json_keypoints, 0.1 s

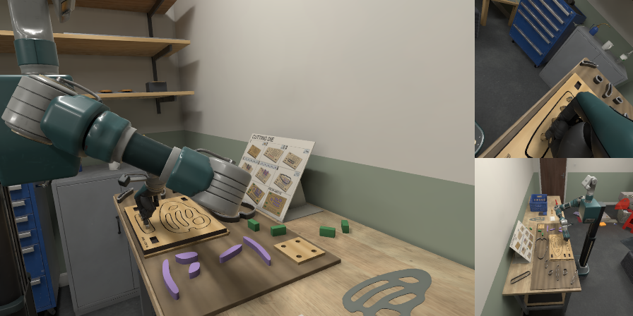R 258 130 56, 1 0 -100, -25 97 -1, 0, tips 21 44 80, 18 44 123, 6 43 74, -10 40 66, -22 39 60. Base. Camera 108 -782 416, 46 87 -19, 88 -48 -5
{"arm": {"points": [257.3, 130.6, 176.3, 260.7, 120.5, 56.4, 255.8, 139.9, 56.3], "thumb": [21.3, 43.7, 80.4], "index": [17.9, 43.9, 123.2], "middle": [6.0, 43.4, 74.4], "ring": [-10.0, 40.3, 66.0], "little": [-22.3, 38.7, 60.2]}, "base": [0.0, 0.0, 0.000]}

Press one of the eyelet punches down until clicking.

{"arm": {"points": [258.8, 129.7, 176.2, 262.0, 119.5, 56.3, 257.1, 138.9, 56.2], "thumb": [20.9, 44.0, 80.7], "index": [17.6, 47.7, 124.2], "middle": [6.0, 43.2, 74.5], "ring": [-9.9, 39.7, 66.0], "little": [-22.4, 38.7, 60.9]}}
